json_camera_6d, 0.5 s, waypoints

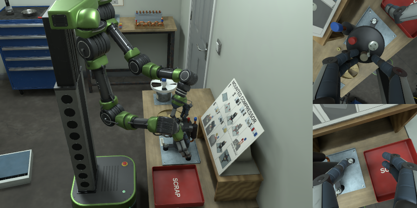R 158 222 1460, 49 74 46, -12 58 -81, 82, tips 0 -50 146, 12 48 147, -12 49 147. L 127 74 1563, 8 80 59, -77 43 -47, 30, tips 0 24 146, 12 -22 146, -12 -23 147. Base. Camera 2017, 1 -81 -59
{"right": {"position": [0.158, 0.222, 1.460], "rotation": [0.863, -0.340, -0.374, -0.120, 0.581, -0.805], "gripper": 0.082, "thumb": [0.000, -0.050, 0.146], "index": [0.012, 0.048, 0.147], "middle": [-0.012, 0.049, 0.147]}, "left": {"position": [0.127, 0.074, 1.563], "rotation": [0.632, 0.415, -0.654, -0.771, 0.426, -0.474], "gripper": 0.030, "thumb": [0.000, 0.024, 0.146], "index": [0.012, -0.022, 0.146], "middle": [-0.012, -0.023, 0.147]}, "base": [0.000, 0.000, 0.000]}

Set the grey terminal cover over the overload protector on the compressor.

{"right": {"position": [0.207, 0.069, 1.483], "rotation": [0.869, -0.252, -0.425, -0.213, 0.585, -0.782], "gripper": 0.082, "thumb": [0.000, -0.050, 0.146], "index": [0.012, 0.049, 0.147], "middle": [-0.012, 0.049, 0.146]}, "left": {"position": [0.118, -0.037, 1.703], "rotation": [0.831, 0.062, -0.553, -0.495, 0.539, -0.682], "gripper": 0.036, "thumb": [0.000, 0.027, 0.145], "index": [0.012, -0.026, 0.147], "middle": [-0.012, -0.026, 0.147]}, "base": [0.000, 0.000, 0.000]}
